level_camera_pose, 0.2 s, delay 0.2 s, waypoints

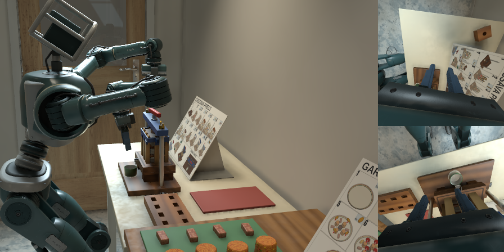R -221 487 1552, 16 99 4, -27 1 96, 66. L -153 356 1964, 0 100 0, 99 0 15, 30. Base. Camera 658, 1 26 97, 100 -3 0
R445622638516599504473501596066 L462589741500600500599500515030 B500500500

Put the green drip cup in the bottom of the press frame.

done
